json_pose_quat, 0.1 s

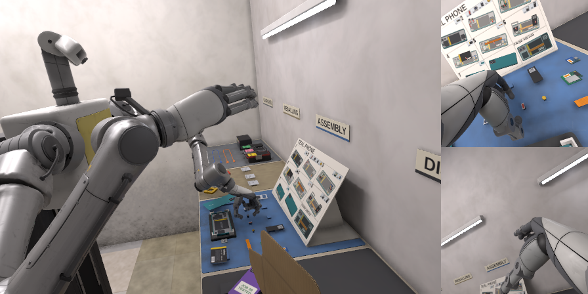R 508 -223 552, 36 90 -24, 88 -24 41, 104, tips 9 -10 133, 25 112 135, 7 113 135, -11 113 131. L 555 184 31, 2 -14 -99, -98 -22 1, 26, tips 14 -19 124, 17 -76 124, 6 -47 81, -11 -43 72. Base. Camera 512 -777 628, -4 96 -28, 99 0 -13
{"right": {"position": [0.508, -0.223, 0.552], "rotation": [0.227, -0.543, -0.571, -0.573], "gripper": 0.104, "thumb": [0.009, -0.010, 0.133], "index": [0.025, 0.112, 0.135], "middle": [0.007, 0.113, 0.135], "ring": [-0.011, 0.113, 0.131]}, "left": {"position": [0.555, 0.184, 0.031], "rotation": [0.048, 0.778, -0.624, 0.050], "gripper": 0.026, "thumb": [0.014, -0.019, 0.124], "index": [0.017, -0.076, 0.124], "middle": [0.006, -0.047, 0.081], "ring": [-0.011, -0.043, 0.072]}, "base": [0.000, 0.000, 0.000]}

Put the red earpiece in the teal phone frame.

{"right": {"position": [0.508, -0.222, 0.552], "rotation": [0.228, -0.542, -0.570, -0.573]}, "left": {"position": [0.555, 0.184, 0.028], "rotation": [0.047, 0.779, -0.624, 0.051], "gripper": 0.015, "thumb": [0.015, -0.026, 0.122], "index": [0.018, -0.069, 0.124], "ring": [-0.010, -0.043, 0.071]}}
